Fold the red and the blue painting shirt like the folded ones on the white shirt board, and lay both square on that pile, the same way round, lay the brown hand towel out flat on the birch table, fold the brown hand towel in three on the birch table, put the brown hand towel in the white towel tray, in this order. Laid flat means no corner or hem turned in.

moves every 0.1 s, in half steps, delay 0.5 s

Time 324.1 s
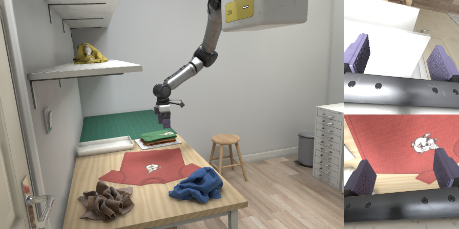C512 R484595610500600500527500404094e546508646 L489379517500600500527500404094e548360467

hold
L503500490
L506500477500498500500
L510500459500496500500
L514502441500494500500
L517502427500494500500
L520504420500494500500
L520506418500492500500
L520506418500492500500
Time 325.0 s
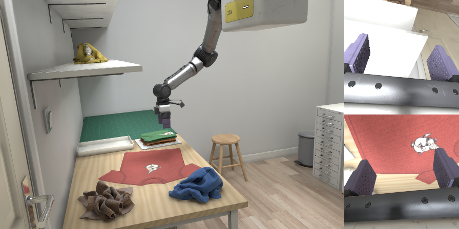C512 R484595610500600500527500404094e546508646 L490379513500600500528500404094e549360465

L520508418500492500500
L520508418500492498500
L520510420498492498500e517522427
L520510420498494500500
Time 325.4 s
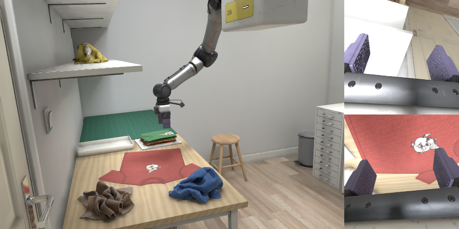C512 R484595610500600500527500404094e546508646 L494380497500600500533500405094e555359451

L520512420500494500500
L522512422500492502500
L522516420498492502500e539520446
L522522416498494504500e534532435
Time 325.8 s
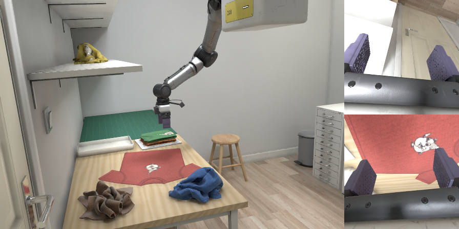C512 R484595610500600500527500404094e546508646 L498382479500600501538501408094e561360435

L525530412499494506500e532546423
L525536408499494506500e537550425
L525540406497494506500e543550434
L525544406497494506500
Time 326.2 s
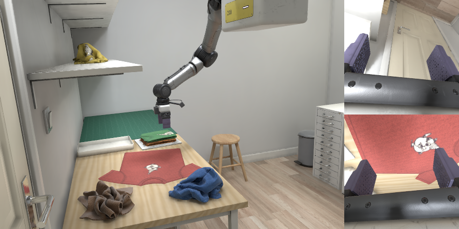C512 R484595610500600500527500404094e546508646 L503385461499600500543501410094e566366420

L525548408499494506500e533570431
L523550410500494504500
L522550416498494504500
L522550424497494506500
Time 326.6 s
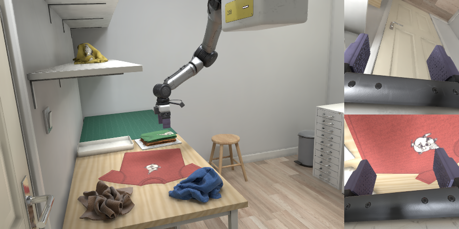C512 R484595610500600500527500404094e546508646 L508392441495600499548502412094e574375404

L519550431499494506500
L514548441499494506500
L511544453497494506500e521556474
L509540467497494506497
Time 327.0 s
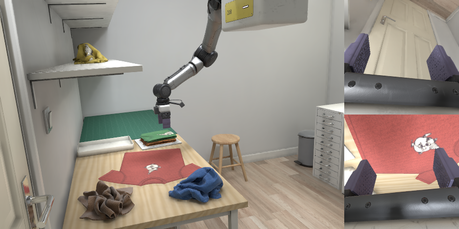C512 R484595610500600500527500404094e546508646 L513403421491600498551503414094e583389390

L504536480503492508500
L499530492511490511493
L496528500517490514500
L492526503521490514490
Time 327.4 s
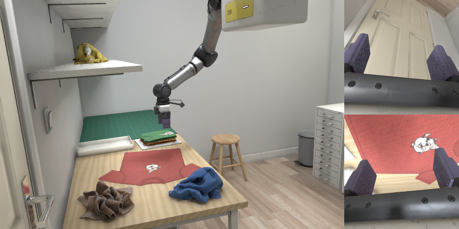C512 R484595610500600500527500404094e546508646 L517414406486599497555505417094e590403381

L490526503523488514500
L488524503525488516496
L486524501525488516500
L482524500523488516495
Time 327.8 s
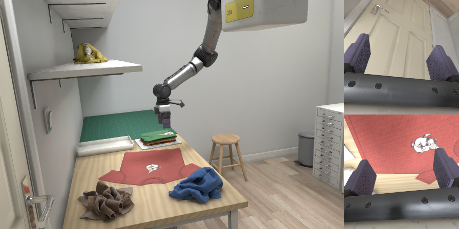C512 R484595610500600500527500404094e546508646 L517421403479598500560513421088e594413377

L480522502523488516500
L480522502523488516496
L476522500523486516500
L474520499523488516496
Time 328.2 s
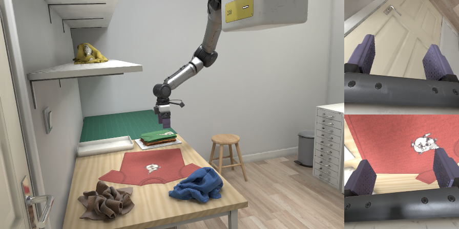C512 R484595610500600500527500404094e546508646 L515427403467593515564534431079e598422375

L474520501523488516500
L472518501523488516496
L470516501523488516500
L468516501523488516496
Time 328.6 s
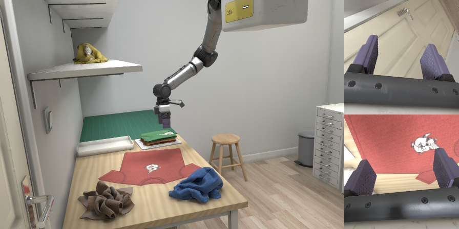C512 R484595610500600500527500404094e546508646 L510432404454585527564552444070e601430373

L466516503523486516500
L465514505523486516495
L465512505523488516500
L463512504523488516496
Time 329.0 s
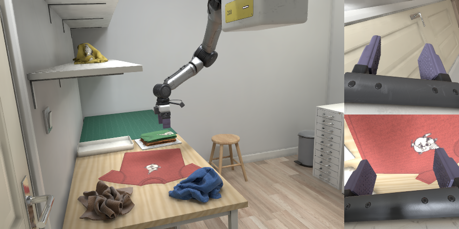C512 R484595610500600500527500404094e546508646 L504436404442573535562568461062e604435373

L461510506523488516500
L459508508522488518497
L461506508523488516500
L465506509521490514500
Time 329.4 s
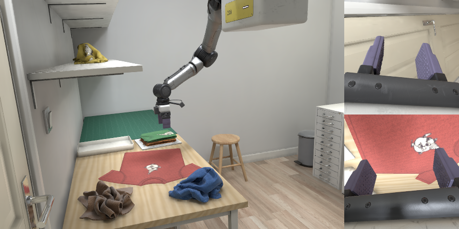C512 R484595610500600500527500404094e546508646 L496440405430559540556581480053e605439373

L471504507515492512500
L477502506511492509500
L486502503508496505500
hold
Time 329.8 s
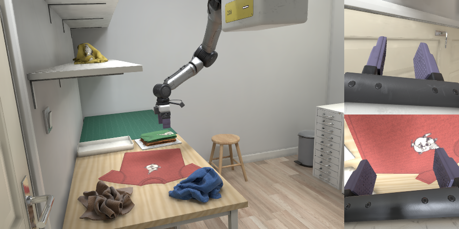C512 R484595610500600500527500404094e546508646 L488442406420542542546589499046e604439373

hold
hold
hold
L500498502502500500500
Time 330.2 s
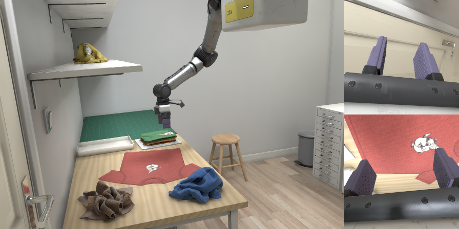C512 R484595610500600500527500404094e546508646 L482443408414531541538592512046e601438372

L498498504506498501500
L495496508510498501500
L493494511514498499500
L490492515520498498500
L488490519526498499500
L486488523530496499500
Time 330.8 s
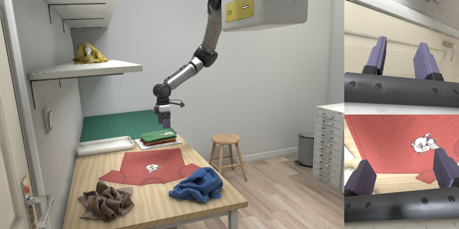C512 R484595610500600500527500404094e546508646 L481443408414530542538592513046e601438372

L484488525536496498500e480500498
L481488526541496496500e476506498
L479490526547494495500
L477488526551494495500
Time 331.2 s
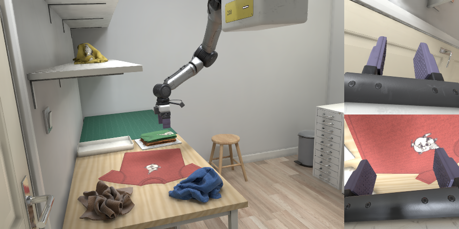C512 R484595610500600500527500404094e546508646 L480441410414526543538589524046e599437372

L477488526555494493500
L476492524561494490500
L474498524565492488500
L472502519570490487500
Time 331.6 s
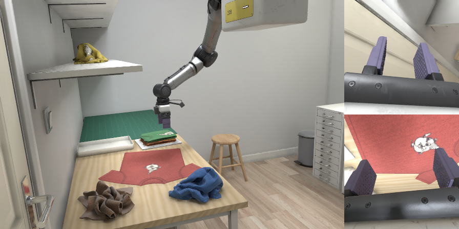C512 R484595610500600500527500404094e546508646 L476439415413515546539579548046e595437372

L470506515574490485500
L471516509576488481500
L471524505578486480500
L474532501582484480500
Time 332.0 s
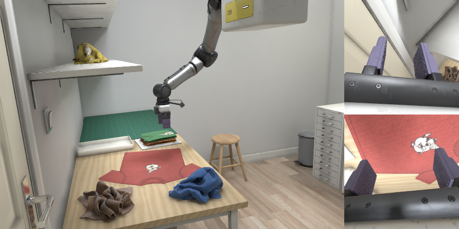C512 R484595610500600500527500404094e546508646 L471436421411501546540549577046e589438372

L474546497585482478500
L478556496585480474500e465544509
L483568492585478472500e471554509
L491580491583474472500e477556510
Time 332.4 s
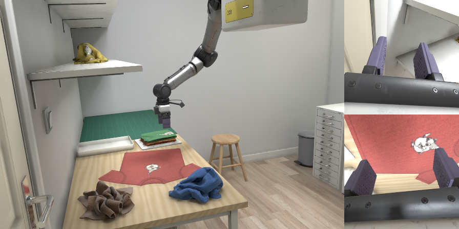C512 R484595610500600500527500404094e546508646 L465438424407489535536495593046e581443372

L497590492583472470500e481558512
L505598492582468468500e485562515
L515606495580464468500e488564517
L526612501576462467500e494564518
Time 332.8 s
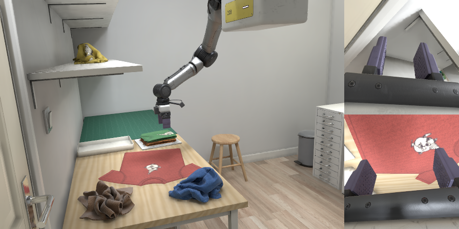C512 R484595610500600500527500404094e546508646 L459448424402490515517434573046e573451373

L536614503572460465500e500564518
L546614504568460462500e506564521
L555610509564458462500e512562521
L563606514556456463500e514560523
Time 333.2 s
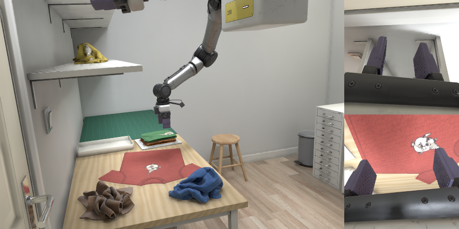C512 R484595610500600500527500404094e546508646 L458467422401512493487403518046e569464376

L569598517550458463500e518558526
L574592519546458462500e522554524
L578582522542460462500e524550524
L578572524536462461500e526548525
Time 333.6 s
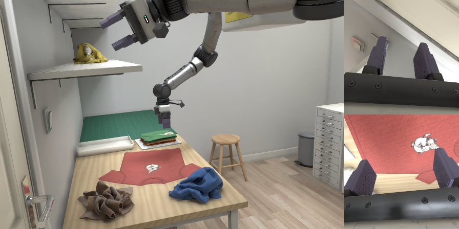C512 R484595610500600500527500404094e546508646 L466492423413546480466416458046e569478380

L578564524532464463500e528544525
L576554522527466466500e530538523
L572544521521470468500e528534523
L567536519517474470500e526530521
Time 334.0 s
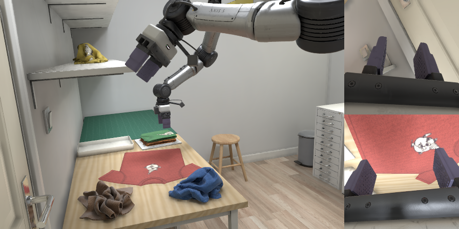C512 R484595610500600500527500404094e546508646 L481515426438576480468452419046e573491385

L561530518517478472500e524526518
L555524515512480475500e523520516
L545518512510484479500e519516514
L537514510508486483500e517514512
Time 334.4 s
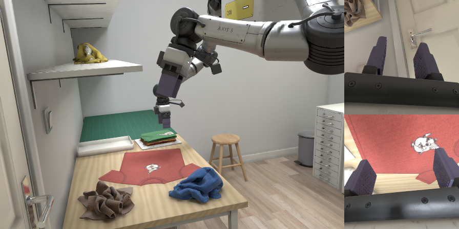C512 R484595610500600500527500404094e546508646 L499529431466593488484482403046e580500390

L529510507505490486500e513512509
L520506506503494490500
L510504503503496494500
L504502500
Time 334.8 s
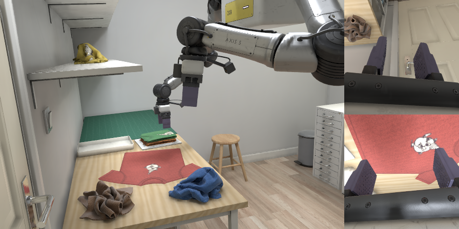C512 R484595610500600500527500404094e546508646 L513536435488599496499495400046e586506394

hold
hold
hold
R500500498
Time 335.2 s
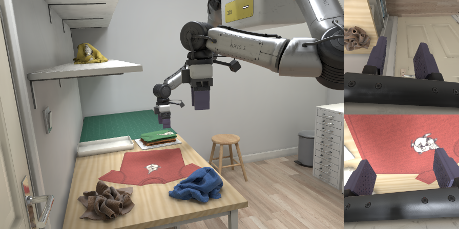C512 R484595610500600500527500404094e546508646 L519538437499600500507500400046e589508397

B500499500
R500500496 B500498500
R503500494 B500497500
R503500492 B500496500
R503500492 B500495500
R501500490 B500495500
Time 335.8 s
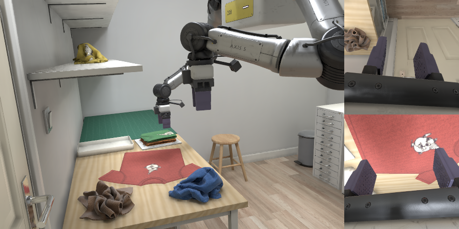C512 R484595610500600500527500404094e546508646 L520538437500600500508500400046e589508397

R503500488 B500494500
R506500484 B500493500
R505500486 B500493500
R503500486 B500492500
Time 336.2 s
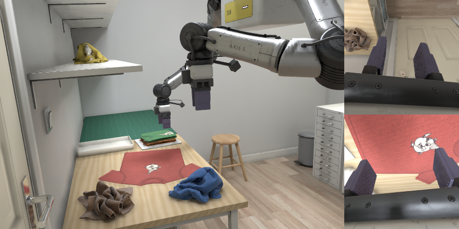C512 R484595610500600500527500404094e545508647 L519538438500600500508500400046e589508398

R504500482 B500491500
R506500482 B500490500
R506500480 B500490500
R506500478 B500489500
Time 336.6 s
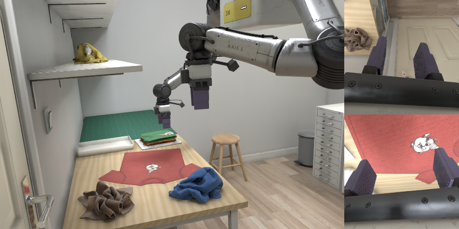C512 R484595610500600500527500404094e545509649 L519538441500600500508500400046e588508400

R506500478 B500489500
R506500478 B500488500
R507500475 B500487500
R507500475 B500487500
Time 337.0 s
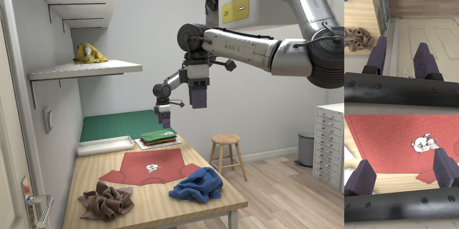C512 R484595610500600500527500404094e544511651 L518538444500600500508500400046e587508404

R508500475 B500487500
R509500473 B500486500
R507500473 B500485500
R507500473 B500485500
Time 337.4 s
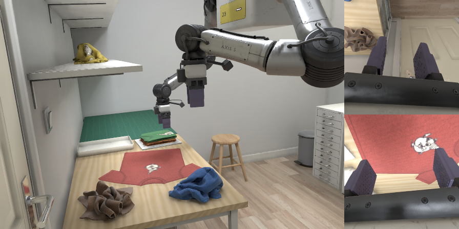C512 R484595610500600500527500404094e543513654 L516538449500600500508500400046e585508409

R509500469 B500485500
R509500469 B500484500
R509500471 B500483500
R509500471 B500484500
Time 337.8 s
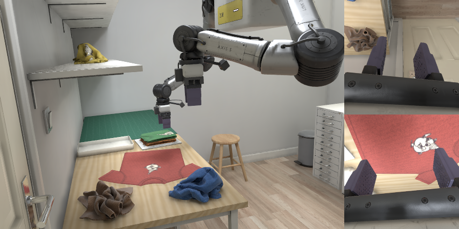C512 R484595610500600500527500404094e542515657 L515538455500600500508500400046e584508415

R509500467 B500484500
R509500465 B500483500
R509500469 B500483500
R509500471 B500483500
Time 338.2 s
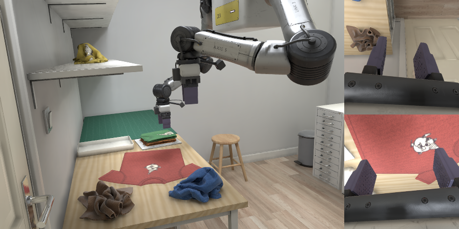C512 R484595610500600500527500404094e541518661 L513538461500600500508500400046e582508421

R509500467 B500483500
R509500467 B500483501
R509500467 B500483500
R509500465 B500483500
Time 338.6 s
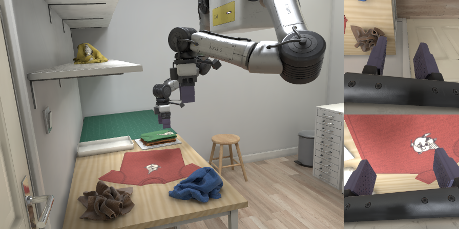C512 R484595610500600500527500404094e539521664 L511538468500600500508500400046e580508428

R509500469 B500483500
R509500469 B500483500
R509500467 B500483500
R507500467 B500483500
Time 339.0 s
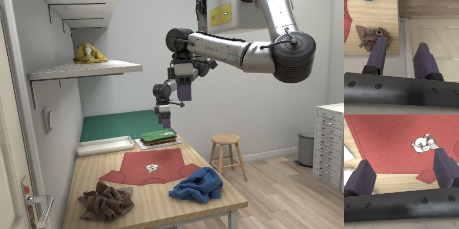C512 R484595610500600500527500404094e538524667 L509538476500600500508500400046e578508436

R507500469 B500483500
R509500471 B500484500
R509500471 B500484500
R509500469 B500484500
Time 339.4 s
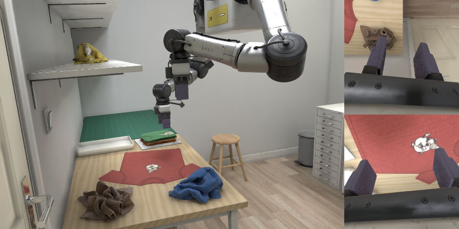C512 R484595610500600500527500404094e536526670 L507538483500600500508500400046e576508443

R509500471 B500485500
R509500473 B500485500
R509500471 B500486500
R507500475 B500486500
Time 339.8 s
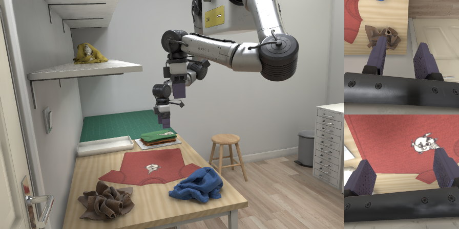C512 R484595611500600500527500404094e534529672 L505538490500600500508500400046e574508450

R507500475 B500487500
R506500477 B500487500
R506500477 B500488500
R506500477 B500488500
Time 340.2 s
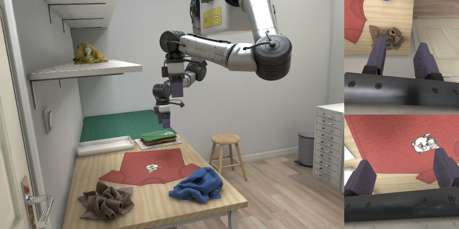C512 R484595610500600500527500404094e533531674 L503538497500600500508500400046e572508457

R506500478 B499489500
R506500480 B499489500
R508500481 B501490500
R504498482 B501491500
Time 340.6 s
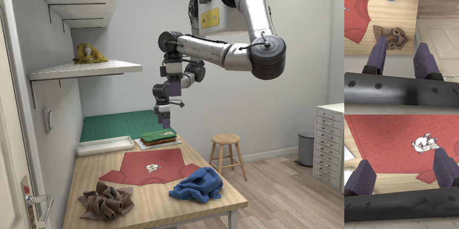C512 R484595611500600500527500404094e531533675 L502538502500600500508500400046e571508462

R504500484 B499492500
R507502487 B499492500
R503500486 B500493500
R499498488 B501494500
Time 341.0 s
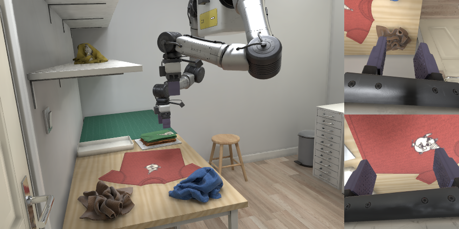C512 R484595611500600500527500404094e530534676 L501538507500600500508500400046e570508467

R505500488 B500494501
R503500490 B499495501
R505500494 B500496500
R499500494 B501497499
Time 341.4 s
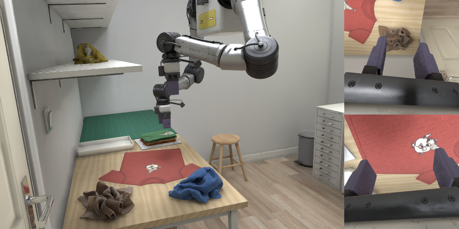C512 R485595611500600500527500404094e530535677 L500538511500600500508500400046e569508471

R498500496 B500498500
R500500498
B500499500
hold
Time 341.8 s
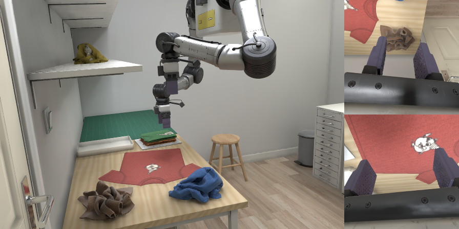C512 R484595611500600500527500404094e529535678 L499538513500600500508500400046e568508473

R500500500
hold
hold
hold
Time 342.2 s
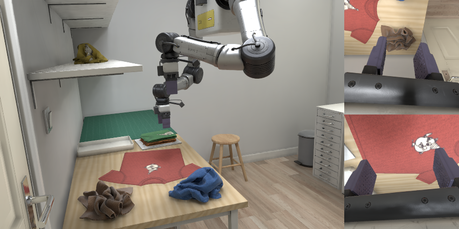C512 R484595611500600500527500404094e529535678 L499538514500600500508500400046e568508474

hold
L500502500
L500504500
R500498500e500510502 L500510500e500510500
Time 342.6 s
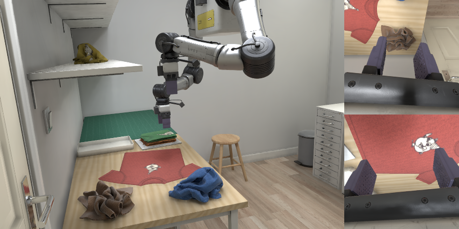C512 R484595611500600500527500404094e529535678 L499538514500600500508500400046e568508474

Re500516504 L500514500e500516500
Re500520504 L500516500e498520500
Re500520504 L500520500e500522500
Re498524504 L500524500e500526500
Re498528504 L500528500e500528500
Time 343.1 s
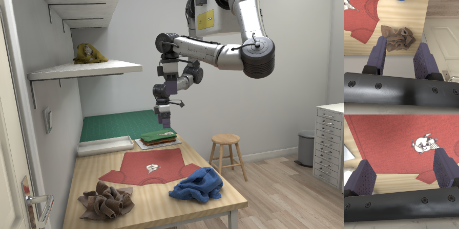C512 R484595611500600500527500404094e529535678 L498539514500600500508500400046e568509474

Re498532504 L500532500e500532500
Re498534504 L500534500e500534500
Re496536504 L500536500e500536500
Re496538502 L500538500e500538500
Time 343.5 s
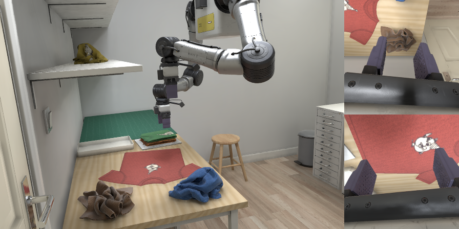C512 R484594611500600500527500404094e528539679 L498543514500600500508500400046e568513474

Re496540502 L500542500e500540500
Re494540501 L500542500e500540500
Re494540499 L500544500e500540500
Re494540497 L500544500e502542500
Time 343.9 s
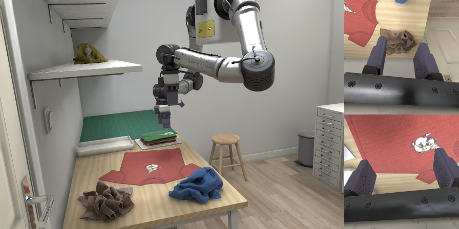C512 R484594611500600500527500404094e528546680 L499550514500600500508500400046e568520474

Re492540497 L500544500e502542502
Re492540497 L500544500e500540500
Re492540495 L500542500e500540500
Re491540493 L500542500e500540500
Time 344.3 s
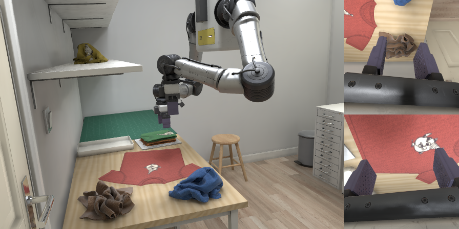C512 R484594611500600500527500404094e527555680 L499559514500600500508500400046e568528474

Re491540493 L500540500e500540500
Re486540495 L500538500e500540500
Re470534503 L500534500e498540500
Re442524520 L500532500e498540500
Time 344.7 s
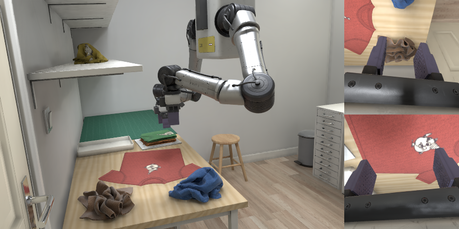C512 R484594611500600500527500404094e525563680 L499569515500600500508500400046e568538475

Re427516527 L498530500e496538498
Re436510522 L498528500e496532498
Re450504517 L500524500e498526500
Re461500512 L502520500e500520500
